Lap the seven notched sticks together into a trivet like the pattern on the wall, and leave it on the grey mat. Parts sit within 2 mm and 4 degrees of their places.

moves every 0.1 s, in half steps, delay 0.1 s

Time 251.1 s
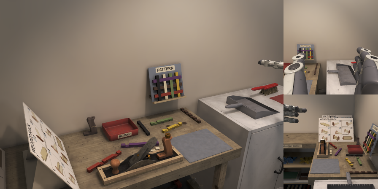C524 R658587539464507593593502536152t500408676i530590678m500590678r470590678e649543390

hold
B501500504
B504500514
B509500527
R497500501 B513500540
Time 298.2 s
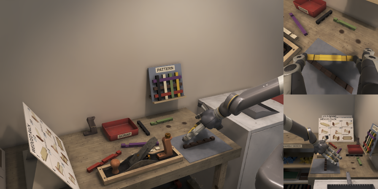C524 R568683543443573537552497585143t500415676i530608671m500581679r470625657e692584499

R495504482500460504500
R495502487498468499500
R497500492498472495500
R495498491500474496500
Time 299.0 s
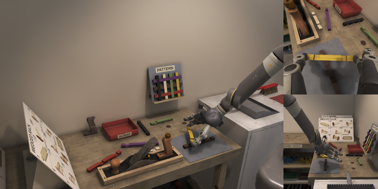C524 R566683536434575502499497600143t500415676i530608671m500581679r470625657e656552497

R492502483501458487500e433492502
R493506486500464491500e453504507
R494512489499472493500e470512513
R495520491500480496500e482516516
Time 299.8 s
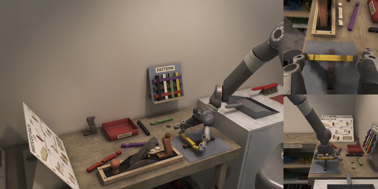C524 R564688530448582477458499591143t500415676i530608671m500581679r470625657e639553501

hold
hold
R497500501
R495504502
R495508502
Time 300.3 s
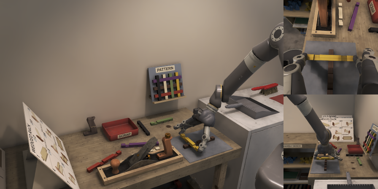C524 R563688530448582477459499591143t500415676i530608671m500581679r470625657e639553501

R497510501
R500510500
R500510500
R500510500
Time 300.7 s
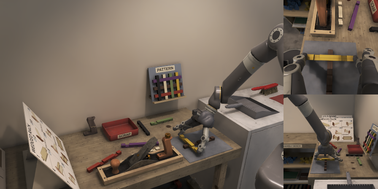C524 R563690531448582477459499591143t500415676i530608671m500581679r470625657e638554502

R500510500
R500512500
R500510500
R500506500
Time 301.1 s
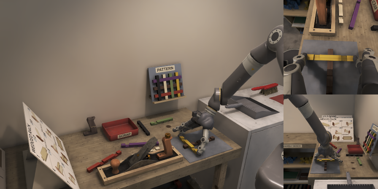C524 R563693531448582477459499591143t500415676i530608671m500581679r470625657e638556504

hold
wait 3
Rt500514504i500503498m500479504
R500500500t500499500i500501500m500500501
Rt500499500m500502500
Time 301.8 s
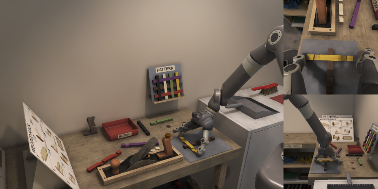C524 R563693531448582477459499591144t500414676i530607671m500581679r470625657e638557504

Rt500498500m500502500
Rt500497500i500499501m500503500
Rt500494500i500504497m500505500r500499500
Rt500496500i500511492m500505500
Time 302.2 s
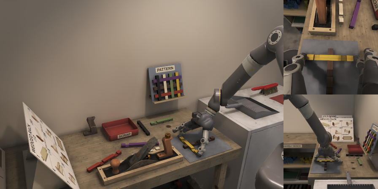C524 R563693531448582477459499591151t500411676i530608670m500585679r470625657e638557504

Rr500501499
R500498500i500510492r500505496
R500492500i500507494m500500499r500505496
R500482500
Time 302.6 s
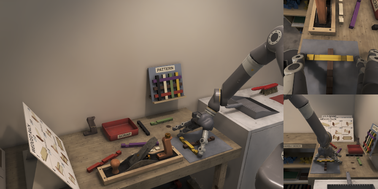C524 R563693531448582477459499591152t500407676i530619662m500590679r470622659e638557504

R500474500i500505496
R501472498m500501500
R501476498
R498482499
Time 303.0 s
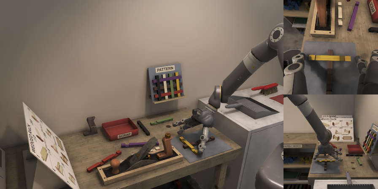C524 R563688531448582477459499591152t500407676i530623658m500590678r470624658e638553501

Ri500501499
hold
hold
hold
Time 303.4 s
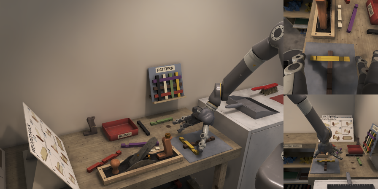C524 R562686530448582477459499591152t500407676i530625657m500590678r470623658e638551500

hold
R497482503501506498500t500509500m500492500
R490466507502514496500t500512500m500488500
R481470513506528492500t500511500m500489500
R469486519507540485500t500509499m500490499
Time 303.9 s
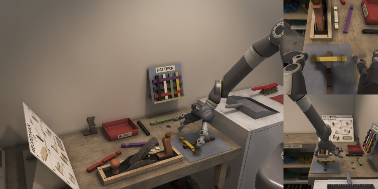C524 R561682532448583483466499594140t500417676i530625657m500580679r470623658e637548497

R464496521506546483500t500508500m500489500
R461498522506548483500t500507500m500489500
R465496519506548483500t500506500m500488500e424478459
R466496515503544484500t500507500m500489500e426484459
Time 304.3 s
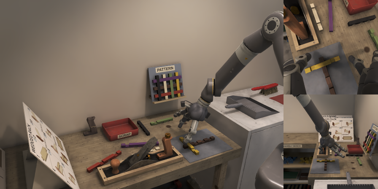C524 R553681537456590503501497600118t500426676i530625657m500567678r470623658e624541489

R467498514503540484500t500507500m500489500e422490460
R466498511503538484500t500508500m500488500e418494458
R466496506500538485500t500509500m500488500e418498453
R469498501500538485500t500509500m500488500e417504451
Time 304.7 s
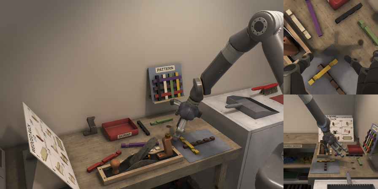C524 R546680540470594515531495595095t500434676i530625657m500552678r470623658e608539481

R469498497500538485500t500509500m500488500e419508452
R466498493499538484500t500509500m500488500e422514453
R463500485497542483500t500510500m500488500e422520453
R461500475498546481500t500509500m500488500e421526451
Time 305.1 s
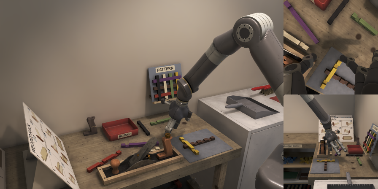C524 R539679539486597520558491581071t500444677i530625657m500538678r470623658e591540471

R458498467497548477500t500511500m500494500e416534444
R457500460497550477500t500511500m500494500e415544445
R456500458497548477500t500512500
R460500457495544478500t500513499
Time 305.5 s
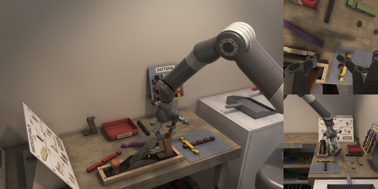C524 R530679532508598519582482555049t500456677i530625657m500528678r470623658e574547460

R467504463495538482500t500513499
R472510470496532485500t500504499i500499501m500493498r500501499
R481518478494524489500t500502500i500499500m500499500
R489524486497514492500t500502500m500498500
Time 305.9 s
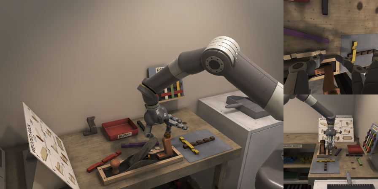C524 R524680524525596511591473531033t500467676i530625657m500523677r470623659e561558454

R496520494497506497500t500509498i500496503m500491497r500499500
R497508497498502499500t500505500i500501499m500502500r500502498
R500500500r500504496
Rt500500501r500505496
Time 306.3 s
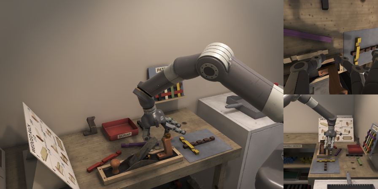C524 R523684522529596508592470527026t500472675i530623658m500521677r470620661e558564455

Rr500505496
hold
Ri500501500r500501499
Rr500501499
